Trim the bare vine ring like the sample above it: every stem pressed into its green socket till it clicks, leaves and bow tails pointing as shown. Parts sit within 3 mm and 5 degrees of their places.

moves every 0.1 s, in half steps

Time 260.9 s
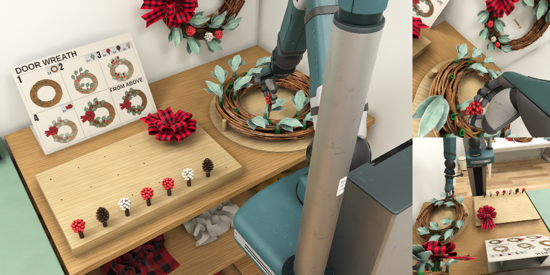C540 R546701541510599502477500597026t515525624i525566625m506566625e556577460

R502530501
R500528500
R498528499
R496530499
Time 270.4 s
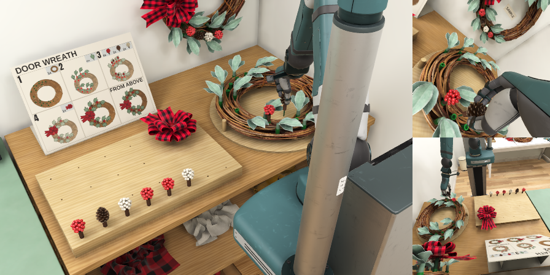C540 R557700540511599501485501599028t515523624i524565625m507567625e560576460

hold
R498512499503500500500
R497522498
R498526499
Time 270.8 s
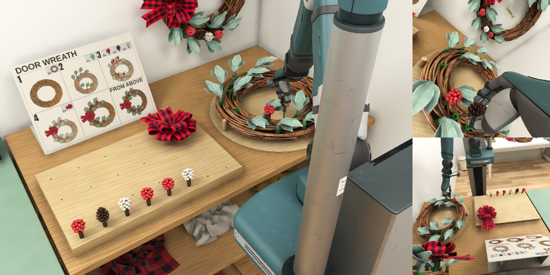C540 R557703540511599502485500599028t515523624i524565626m507567625e560577461

R500526500
R502526501
R502526501
R503526502
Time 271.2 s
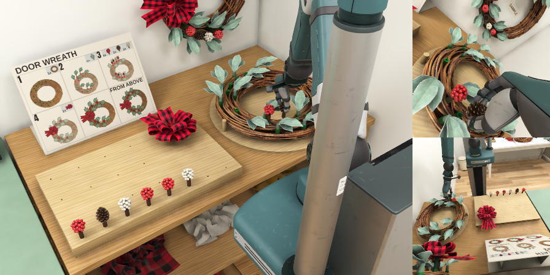C540 R557708540511599502485500599028t515523624i524565626m507567625e560580465

R503524502500502500500
R502514501
hold
R501500498
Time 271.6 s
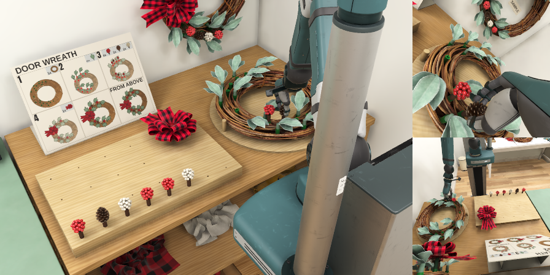C540 R558712540510599502486500599028t515523624i524565626m507567625e560583467

hold
Rt500505499m500497499
Rt500502500i500499500m500499500
Rt500499500i500501500m500501500
Rt500497500i500503500m500503500
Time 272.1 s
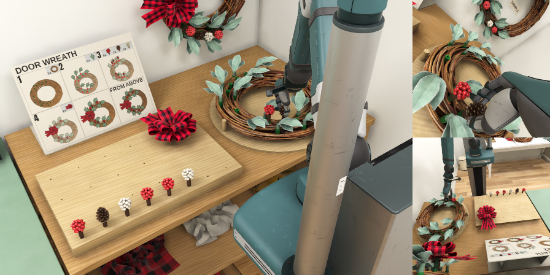C540 R558712540510599502486500599030t516522625i525566626m507568626e560582467

Rt500497500i500503500
hold
Rt500501500m500501500
Ri500504500m500501500
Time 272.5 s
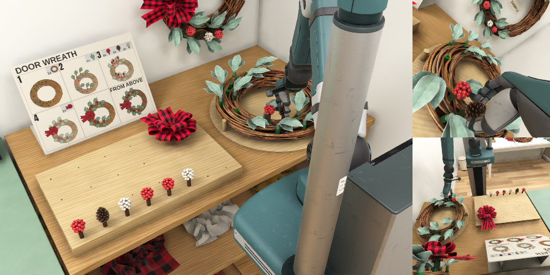C540 R558712540510599502486500599035t515520625i525569626m507571626e560582467

Ri499503500
R500492500
R500486500t500501500
R500490500
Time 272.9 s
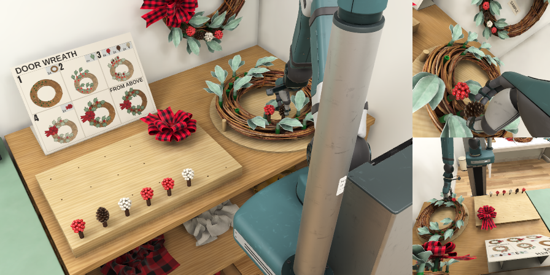C540 R558710540510599502486500599035t516521624i524572626m507571626e560582466

hold
hold
Rt499505500i500493500m499494500
hold
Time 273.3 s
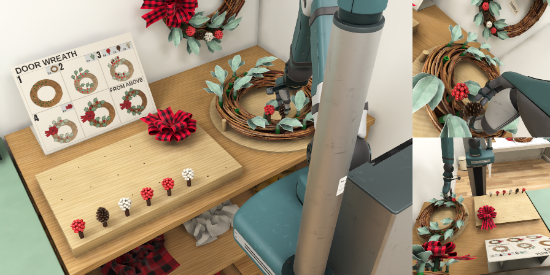C540 R558710540510599502486500599029t515524625i524568626m506569626e561581466

Rt500505500i500493500m500494500
Rt500505500i500493499m500494499
Rt500500499i500498499m500494499
Rm500497499
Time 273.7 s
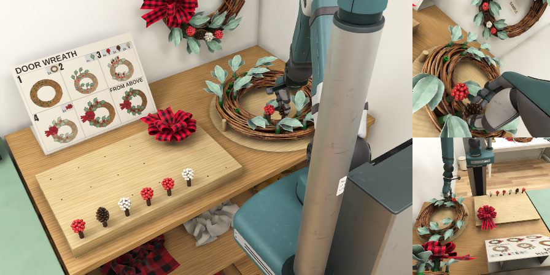C540 R558710540510599502486500599024t515525625i524564626m506563626e560581466

Rt502517495i499491497m500494497
R500500500500500500500t503531490i498485496m499488495
Rt503531490i498485496m499487494
Rt503529489i497484494m499485493
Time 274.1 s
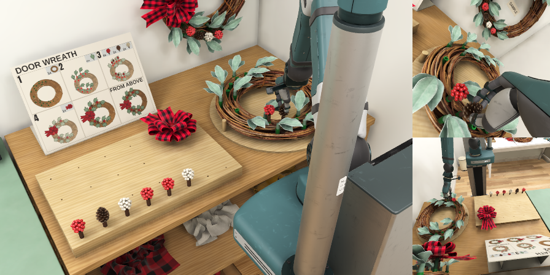C540 R558709540510599502486499599019t514529624i525563626m506564625e560581466

Rt504530488i496482493m500484492
Rt504528489i496483494m500485493
Ri497484494
R498506499t505531487i497482493m499483492
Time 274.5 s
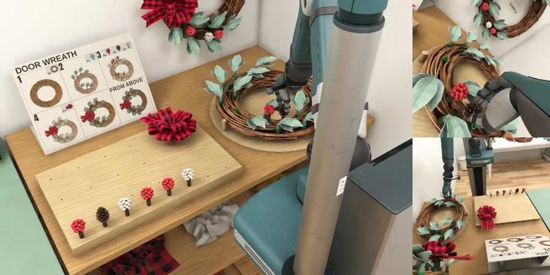C540 R558709540510599502486499599019t514529624i525563626m506564625e561581466

R498512499t506535485i496480492m499481491
R500518500t506536483i496479492m499481490
R500522500
R501524498t506536483m501482491
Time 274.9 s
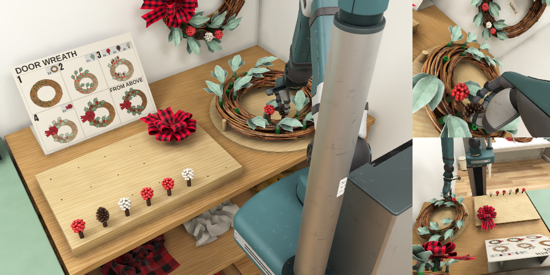C540 R558710540510599503486498599018t514530624i526563626m503562624e560582467

R500526500
hold
R498528499
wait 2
R497522498t502520494i497490497m500491497
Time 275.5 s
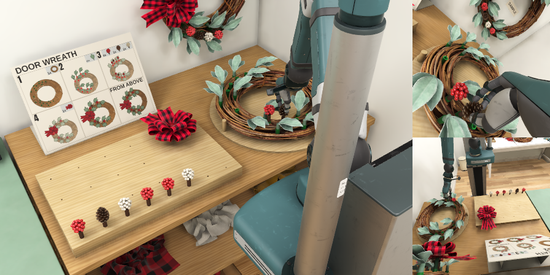C540 R558710540510599503486498599018t515530623i527563626m505562624e561582467

R497516498t499500500i500499500m500499500
R497510498t500498500i500502500m500502500
R498506499t500496500i500504500m500504500
R498500499t500491500i499512499m500512500
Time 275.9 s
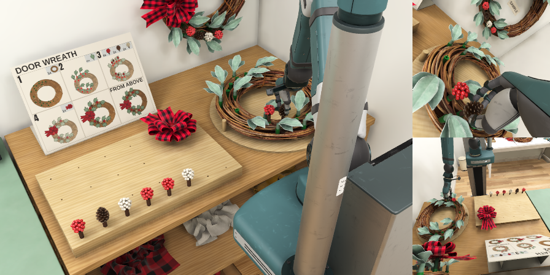C540 R558711540510599502486500599025t514526624i527567626m505565624e561582466

R497494500t501483500i500518499m501519500
R499488502t501486500i498515499m501514500
R498480499t501493501i498506500m501507501
R493462493500498500500
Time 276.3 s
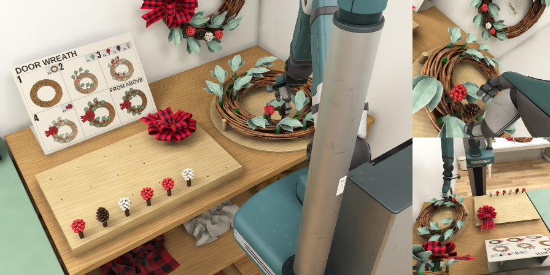C540 R557707540510599502485500599055t515512624i525582625m506581625e560580465

R482446484500494500500t500502500
R462454467500488497500i499499500m501499500
R439472451500482497500
R420488437500478497500
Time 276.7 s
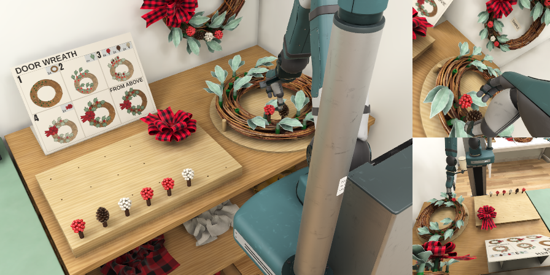C540 R547698531512599503475500597052t515514624i524581625m506580625e557573455

R410496427500474497500
R403500422500472497500
R400502420500470500500
R398504419500470500500
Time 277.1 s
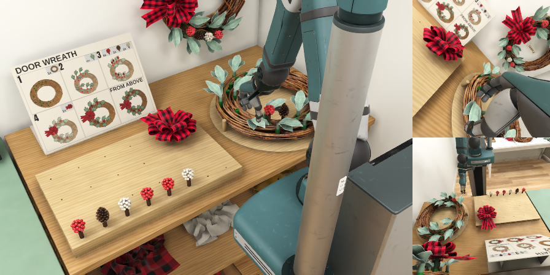C540 R528698515512599507454500589052t515514624i524581625m507580625e551569447

R397502418499470502500
R397502418499470502500
R397500418498468503500
R395502417496468502500
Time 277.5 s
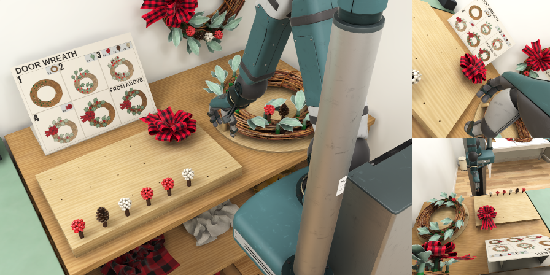C540 R507698498510599509435500576052t515514624i524581625m507580625e544567440

R397502418498470503500
R400504420498470503500
R406508425498472503500
R421528435498478503500
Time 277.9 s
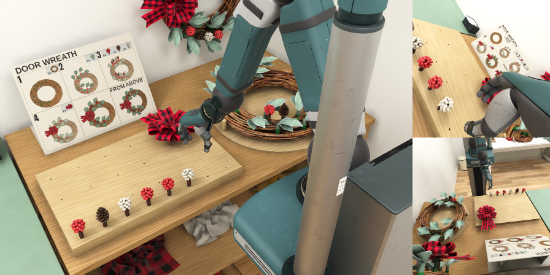C540 R489699484508599510422500562052t515514624i524581625m507580625e537567435

R436548449498482503500
R459552468
R482546484499496502500
R493526493
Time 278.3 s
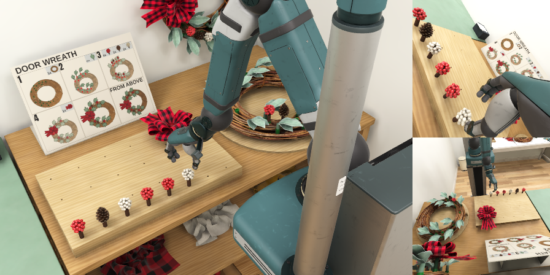C540 R481710477506599509416500555052t515514624i524581625m507580625e526573440

hold
hold
hold
hold
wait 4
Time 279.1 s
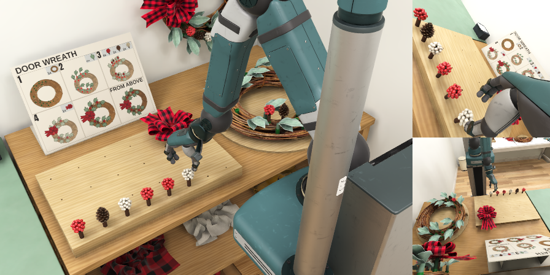C540 R480710476505599509416499555052t515514624i524581625m507580625e525574441

R506514505500502500500
R510528510498504499500
R509534509
R505534506
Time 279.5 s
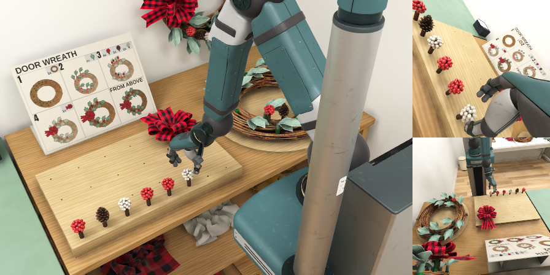C540 R482715478506599508417500556052t515514624i524581625m507580625e522577444

R503532502
R502526501
R502516501
R502506501500500500500
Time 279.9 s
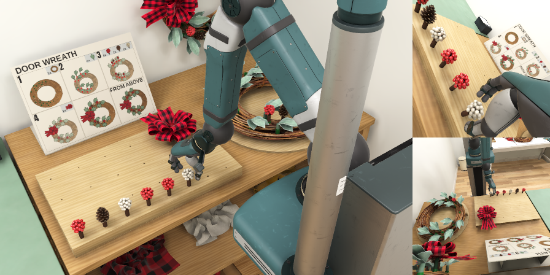C540 R482721478506599508418501557052t515514624i524581625m507580625e518582448

hold
hold
Rt500505500i500495500m500495500
hold
Ri500495500m500495500
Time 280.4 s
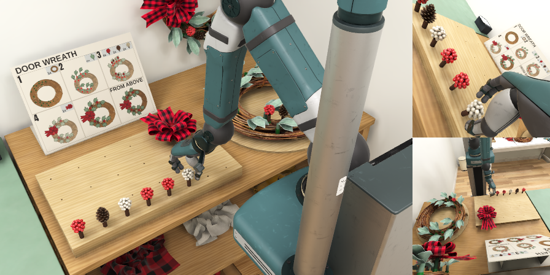C540 R482721478506599508418501557045t515517624i524577625m507576625e518582448

Rt500504500i500495500m500495500
Ri500495500m500495500
Rt500503500i500495500m500495500
Rt500503500i500496500m500495500
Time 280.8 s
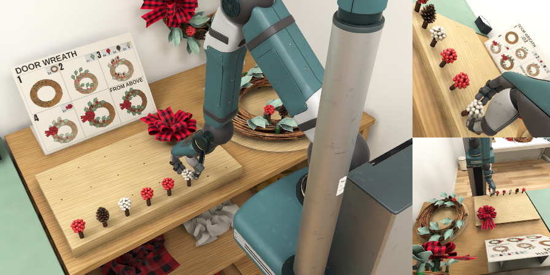C540 R482721478506599508418501557036t516520624i524571625m507571625e518582448

Rt500503500i500496500m500495500
Rt500503500i500496500m500495500
Rt499499500i500496500m500500499
Rt499500500i500501500m500499499
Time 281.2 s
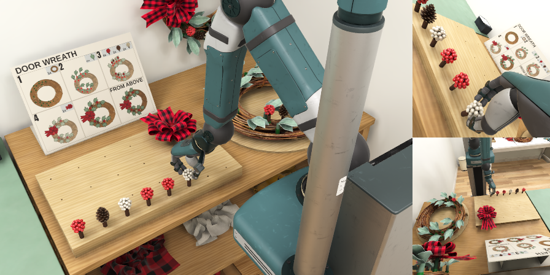C540 R482721478506599508418500557031t515521624i524568625m507568626e518582448

Rt501515497i499494498m499492497
Rt503529491i498488496m499485495
Rt503529491i498487496
Ri498487497m500486495
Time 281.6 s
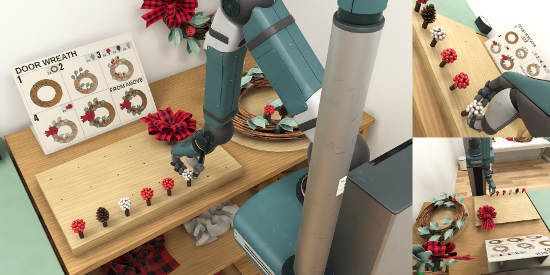C540 R482721478506599508418501557027t516524624i523567625m506567625e518582448

Ri499487496
hold
hold
R500480500
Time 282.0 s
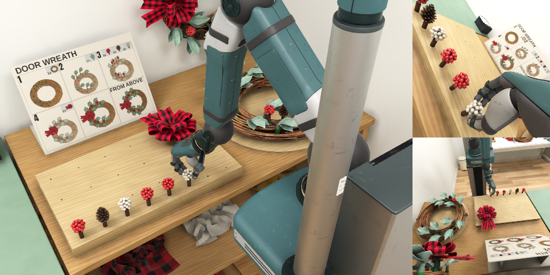C540 R482721478506599508418500557027t516524624i524566625m507566625e518582448

R498460499
R500456497
R500458500
R500450500
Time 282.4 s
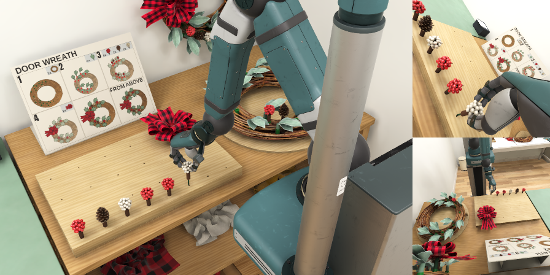C540 R482712478506599509418500557027t516524624i524566625m507566625e524575442

R500436500
R503418500
R506406505500502500500
R528410520500508500500t503529490i497487496m499485494
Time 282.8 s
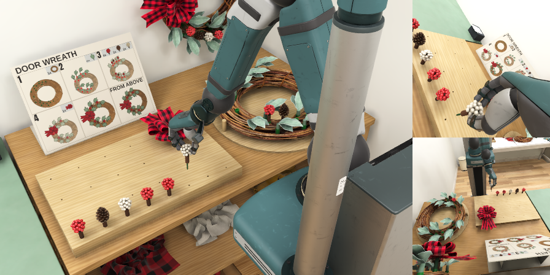C540 R482697478506599509418500557027t516524624i524566625m507566625e538566431

R550422536500516500500t503532488i497485495m499483493
R570450553501522498500t504536486i497483494m499481492
R588476566502526497500t504537485i498482494
R599492574502530497500
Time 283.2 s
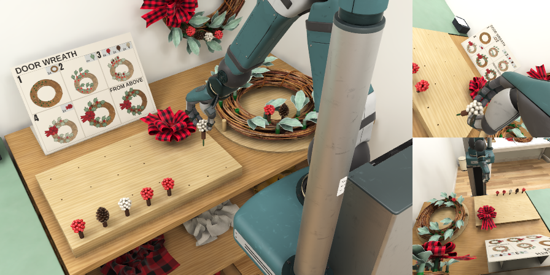C540 R497683488508599508428500569027t516524624i524566625m507566625e550561423

R606498579502532497500
R609500581502532497500
R611500583502532497500
R612502581502532497500
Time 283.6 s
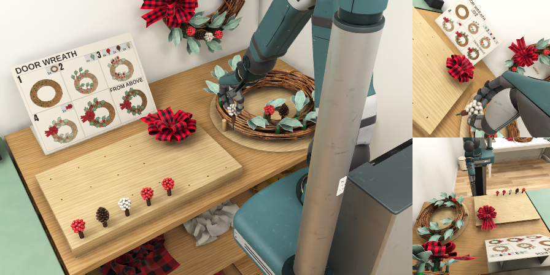C540 R518682504511599507446500584026t516525624i525566625m507566625e553562427

R612502581501532498500
R613502579501532498500
R613500579501530498500
R613500579500530500500
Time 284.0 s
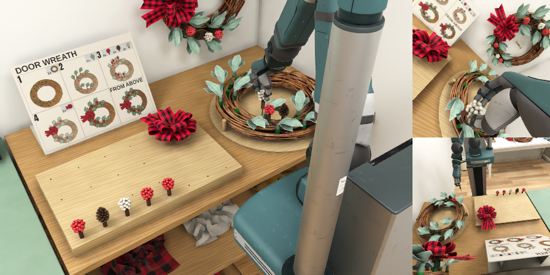C540 R540682521512599504467500594026t516525624i525566625m507566625e557564435

R614504578500530500500
R609512574502528501500
R598524566503526502500
R577548551502520501500
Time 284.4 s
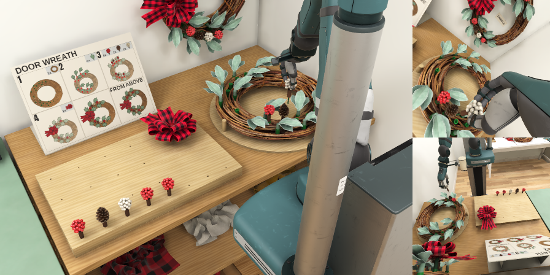C540 R562684537511599501488500599026t516525624i525566625m507566625e562568446

R554570534502514501500
R532568518
R514552508
R507530500
